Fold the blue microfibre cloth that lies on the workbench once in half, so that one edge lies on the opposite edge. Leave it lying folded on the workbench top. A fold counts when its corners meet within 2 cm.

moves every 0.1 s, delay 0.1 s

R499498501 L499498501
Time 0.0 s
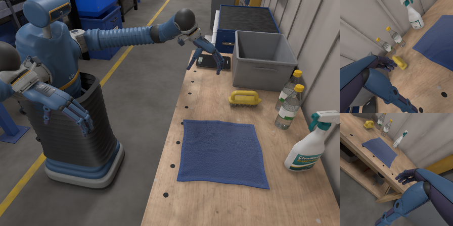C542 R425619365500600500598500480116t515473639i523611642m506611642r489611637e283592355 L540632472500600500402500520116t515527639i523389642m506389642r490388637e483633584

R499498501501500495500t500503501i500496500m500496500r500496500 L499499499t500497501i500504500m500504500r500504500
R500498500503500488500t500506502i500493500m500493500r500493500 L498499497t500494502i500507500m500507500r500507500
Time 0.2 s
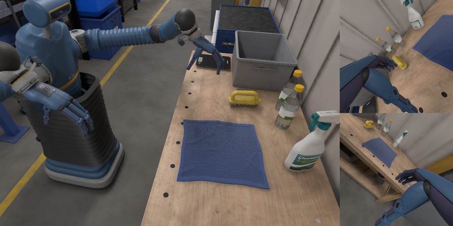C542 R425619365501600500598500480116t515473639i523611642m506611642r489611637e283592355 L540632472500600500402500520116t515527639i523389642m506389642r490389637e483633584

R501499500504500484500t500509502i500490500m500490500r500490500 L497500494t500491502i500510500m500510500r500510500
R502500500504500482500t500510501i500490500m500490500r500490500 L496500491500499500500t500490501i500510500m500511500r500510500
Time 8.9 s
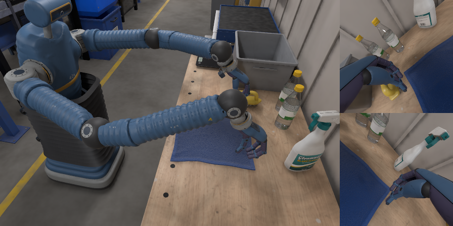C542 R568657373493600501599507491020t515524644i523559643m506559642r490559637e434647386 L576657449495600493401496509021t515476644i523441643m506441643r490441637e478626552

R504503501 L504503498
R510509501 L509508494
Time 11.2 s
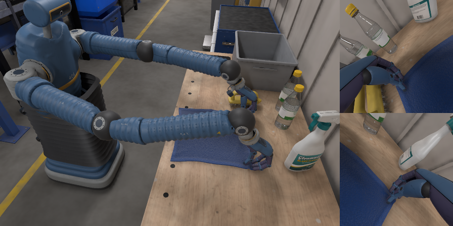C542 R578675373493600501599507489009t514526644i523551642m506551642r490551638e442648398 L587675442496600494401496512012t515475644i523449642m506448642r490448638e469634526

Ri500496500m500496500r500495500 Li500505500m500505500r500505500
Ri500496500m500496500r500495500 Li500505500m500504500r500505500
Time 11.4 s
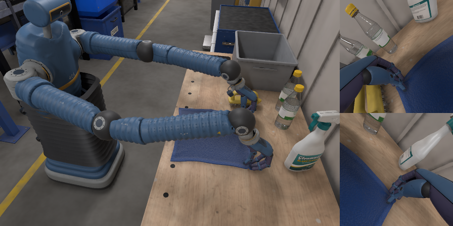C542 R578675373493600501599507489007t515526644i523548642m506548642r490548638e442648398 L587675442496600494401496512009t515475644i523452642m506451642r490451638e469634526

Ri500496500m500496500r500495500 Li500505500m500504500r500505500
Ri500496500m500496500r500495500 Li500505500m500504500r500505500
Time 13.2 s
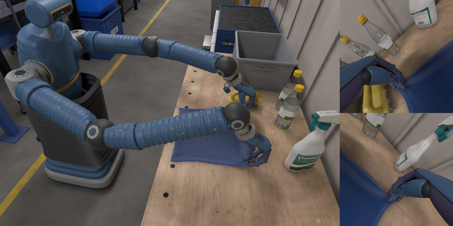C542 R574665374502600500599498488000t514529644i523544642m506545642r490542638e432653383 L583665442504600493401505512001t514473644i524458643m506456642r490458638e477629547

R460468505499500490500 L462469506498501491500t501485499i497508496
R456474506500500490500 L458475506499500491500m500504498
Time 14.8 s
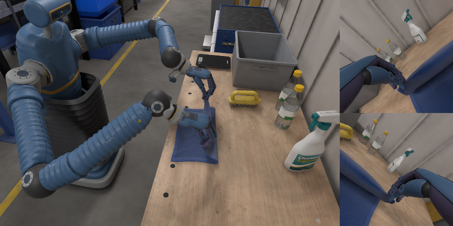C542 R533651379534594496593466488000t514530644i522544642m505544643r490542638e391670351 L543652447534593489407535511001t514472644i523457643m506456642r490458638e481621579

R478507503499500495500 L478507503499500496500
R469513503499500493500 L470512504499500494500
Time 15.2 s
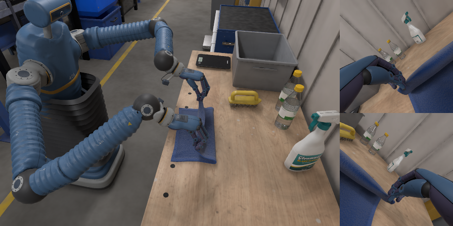C542 R525654380539592495591460489000t514530644i522544642m505545643r490542638e381673347 L535655448539591488409540511001t514472644i524457643m506455642r490458638e482623582

R470525504499500493500 L471524504499500493500e502512500
R477523504500499494500 L477523503500500494500e502513498
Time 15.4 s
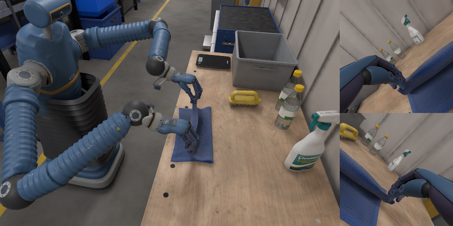C542 R517661380546588494588453489000t514530644i522544642m505545643r490542638e366677342 L527661449545588487412547511001t514472644i524457643m506455642r490458638e482625584

R483521504500499495500i498492496 L483520503500500495500e502512497
R489517502500500497500 L489517502500500497500e502512497
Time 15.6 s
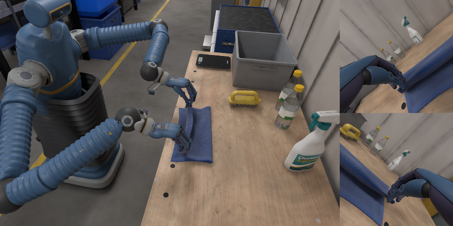C542 R512666381550586494586449490000t514530644i522544642m505545643r490542638e360678341 L523666449549586487414551511001t514472644i524457643m506455642r490458638e483627584

R493510502500500498500 L494511502500500498500e501508496
R497503501 L496502501
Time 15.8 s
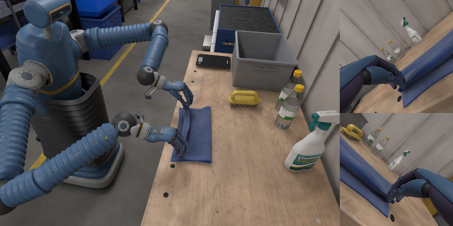C542 R511669381552585494585448490000t514530644i522544642m505545643r490542638e357679340 L521670450551585487415552511001t514472644i524457643m506455642r490458638e483629584

L497500501
Rt501514499
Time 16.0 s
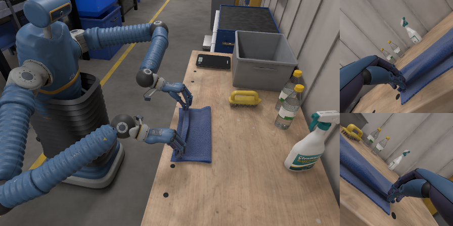C542 R510670381553585494584447490000t514530644i522544642m505545643r490542638e356679340 L520670450552585487416553510001t514472644i524457643m506455642r490458638e483629584

R499498501
hold
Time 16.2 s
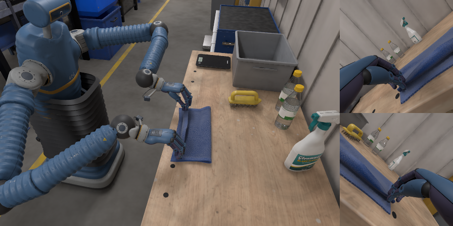C542 R510670381552585494584447490000t514530644i522544642m505545643r490542638e356679340 L520670450551585487416553511001t514472644i524457643m506455642r490458638e483629584

hold
hold
L500498502
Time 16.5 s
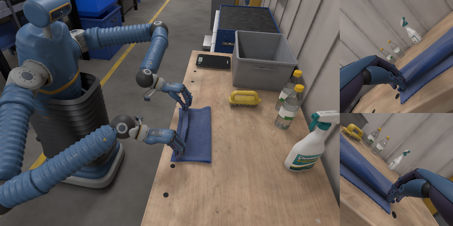C542 R510670381552585494584447490000t514530644i522544642m505545643r490542638e356679340 L521670450551585487416553511001t514472644i524457643m506455642r490458638e483629584

hold
hold
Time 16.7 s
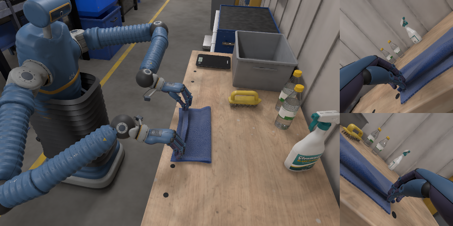C542 R510670381552585494584447490000t514530644i522544642m505545643r490542638e356679340 L521670450551585487416553511001t514472644i524457643m506455642r490458638e483629584

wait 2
Rt501510500i499496498m500498498r500504500 Lt501489500i498505497m500501499r500496500
Rt501500501i501507500m501508499r500513501 Lt501499501i500492499m500491500r499487501
Rt501490501i501517500m501517500r500519501 Lt500508500i500482500m500487499r500481501
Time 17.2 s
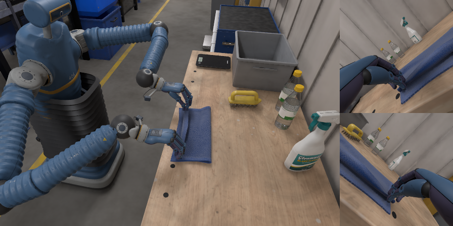C542 R510670381552585494584447490000t514530644i522544642m505545643r490542638e356679340 L521670450551585487416553511001t514472644i524457643m506455642r490458638e483629584

Rt500486500i500518500m500514499r500513499 Lt500512500i501483499m500486499r500487499
Ri500514500m500513500r500510499 Li499485500m500487501r500490499
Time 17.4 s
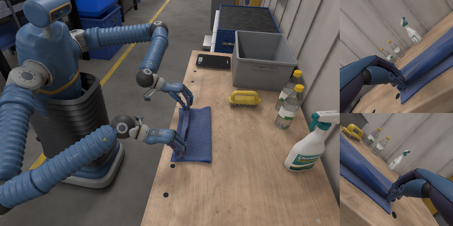C542 R510670381552585494584447490008t515529645i523552642m506553642r490554638e356679340 L521670450551585487416553511009t515472645i524449642m506447642r489446638e483629584

Ri500506500m500506500r500507499 Li499493500m500492501r500493499
Rt500499500 Li499497500
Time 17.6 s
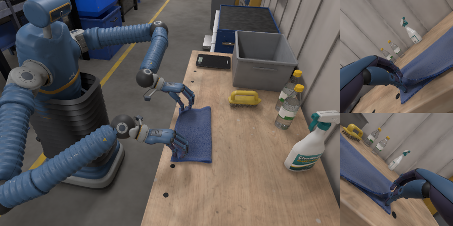C542 R510670381552585494584447490029t515519644i523563642m506562642r490560637e356679340 L521670450551585487416553511028t515481644i524438642m506439642r489440637e483629584

hold
R495496502 L494496502
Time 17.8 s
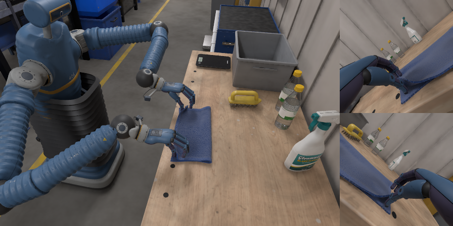C542 R510670381552585494584447490032t514518644i523565642m506565642r490565637e356679340 L521670450551585487416553511032t514482644i523435642m506435642r489434637e483629584

R488493502 L488493503
R480487502 L481487505e499494498
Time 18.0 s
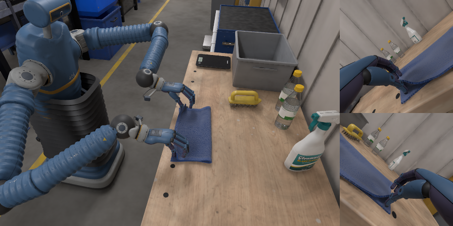C542 R509670382552585494584447490032t514518644i523565642m506565642r490566637e354678340 L519670450551585487416553511032t514482644i523435642m506435642r489434637e483628584

R474480501 L475480506e498489499
R472472500 L473473509e498488501
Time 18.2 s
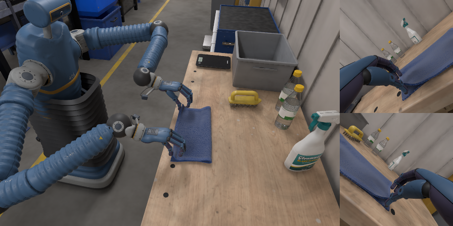C542 R504667382552585494584447490032t514518644i523565642m506565642r490566637e350675338 L515667451552585487416553511032t514482644i523435642m506435642r489434637e482626585

R472466497 L473468511e497484502
R474466497500500500500 L476466512e497484504
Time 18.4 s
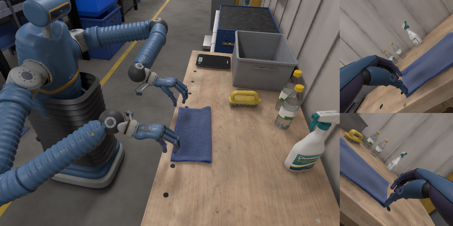C542 R500662381553585494584447490032t514518644i523565642m506565642r490566637e348672337 L511662452552584486416553510032t514482644i523435642m506435642r489434637e482623585

R476460496 L479459511e496480505
R481467497 L482468510500500500500e497485502
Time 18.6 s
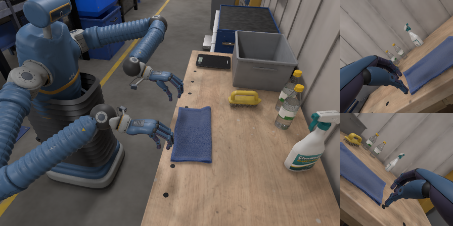C542 R494656380553585494584447490032t514518644i523565642m506565642r490566637e344668336 L506655454552585486416553510033t514482644i523435642m506435642r489434637e481620587

R487474497 L488475507e497489501
R493486499 L494487505
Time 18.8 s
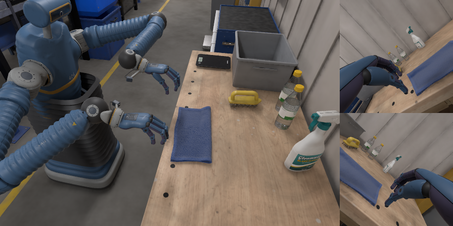C542 R490647379553585494584447490032t514518644i523565642m506565642r490566637e340663335 L501647457552584486416553510033t514482644i523435642m506435642r489434637e480614589

L498494503
hold
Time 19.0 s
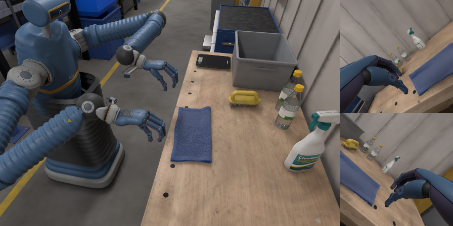C542 R488645379553585494584447490032t514518644i523565642m506565642r490566637e340663335 L500645457552585486416553510033t514482644i523435642m506435642r489434637e480614589

hold
L499497501
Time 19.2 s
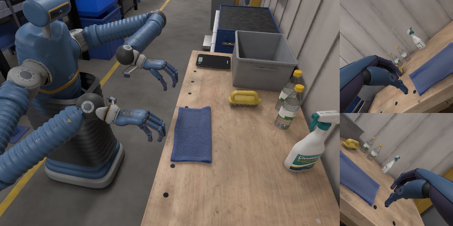C542 R489646379553585494584447490032t514518644i523565642m506565642r490566637e340663335 L500645457552585487416553510033t514482644i523435642m506435642r489434637e480614589

hold
hold
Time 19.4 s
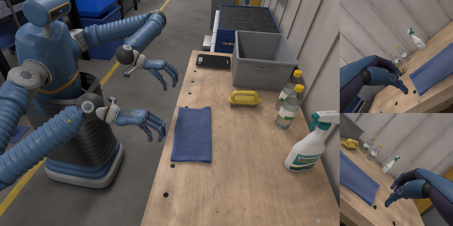C542 R489645379553585494584447490032t514518644i523565642m506565642r490566637e340663335 L500645457552585486416553510033t514482644i523435642m506435642r489434637e480614589

hold
R499498502
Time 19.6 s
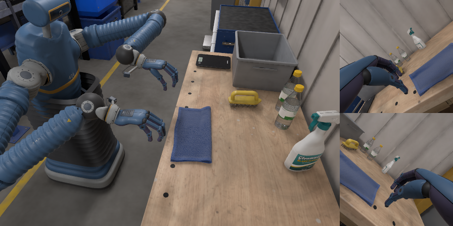C542 R489645379553585494584447490032t514518644i523565642m506565642r490566637e340663335 L500645457552585487416553510033t514482644i523435642m506435642r489434637e480614589

hold
hold
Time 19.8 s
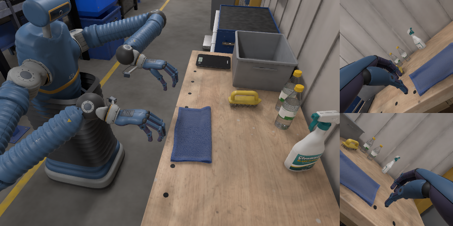C542 R489645379553585494584447490032t514518644i523565642m506565642r490566637e340663335 L500645457552585487416553510033t514482644i523435642m506435642r489434637e480614589

hold
hold
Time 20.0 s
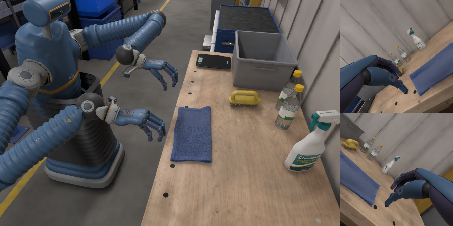C542 R489645379553585494584447490032t514518644i523565642m506565642r490566637e340663335 L500645457552585487416553510033t514482644i523435642m506435642r489434637e480614589

hold
hold
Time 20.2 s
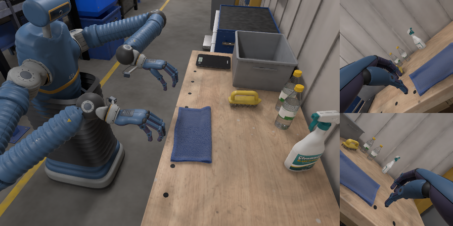C542 R489645379553585494584447490032t514518644i523565642m506565642r490566637e340663335 L500645457552585487416553510033t514482644i523435642m506435642r489434637e480614589

done
